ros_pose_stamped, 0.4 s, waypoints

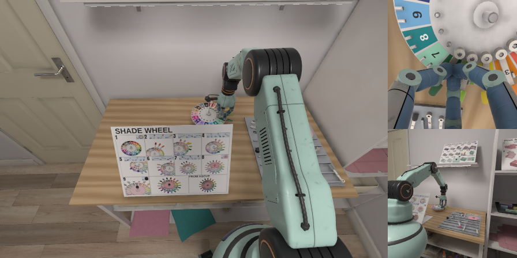R 590 -160 62, -3 5 -100, 74 -67 -5, 0, tips 0 -7 146, 5 5 145, -4 5 146. Base. Camera 40 185 741, 59 -20 -78, -33 -95 0
pose: {position: {x: 0.5900, y: -0.1603, z: 0.0620}, orientation: {x: -0.913, y: -0.408, z: 0.002, w: 0.028}}
gripper: {position: 0.0000}
thumb: {thumb_x: 0.0000, thumb_y: -0.0072, thumb_z: 0.1459}
index: {index_x: 0.0055, index_y: 0.0046, index_z: 0.1453}
middle: {middle_x: -0.0045, middle_y: 0.0045, middle_z: 0.1457}
base: {forward: 0.0000, left: 0.0000, turn_left: 0.000}

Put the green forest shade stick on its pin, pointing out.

pose: {position: {x: 0.5900, y: -0.1602, z: 0.0616}, orientation: {x: -0.915, y: -0.403, z: 0.004, w: 0.025}}
gripper: {position: 0.0126}
thumb: {thumb_x: 0.0000, thumb_y: -0.0144, thumb_z: 0.1467}
index: {index_x: 0.0126, index_y: 0.0065, index_z: 0.1461}
middle: {middle_x: -0.0119, middle_y: 0.0075, middle_z: 0.1465}
base: {forward: 0.0002, left: 0.0005, turn_left: 0.000}
